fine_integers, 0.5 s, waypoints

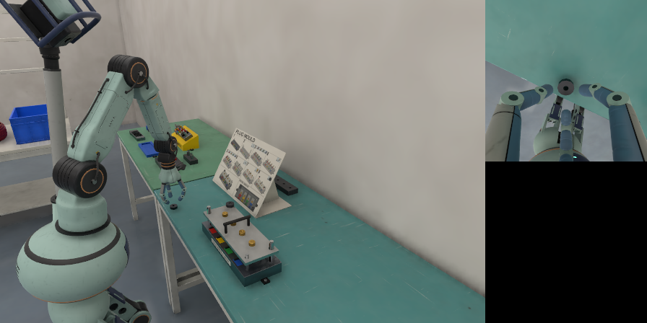R 310 195 55, 1 0 -100, 0 -100 0, 47, tips 0 -32 147, 27 16 146, -27 16 147. Base. Camera -20 -1075 765, 44 81 -39, 88 -48 -2
30952,19537,5532,31378,-18,108,4735,0,-3175,14695,2742,1558,14643,-2745,1594,14658,0,0,0

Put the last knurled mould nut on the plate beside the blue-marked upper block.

31106,19709,1710,31443,-153,26,4775,0,-3194,14700,2727,1529,14637,-2727,1540,14663,6,4,0
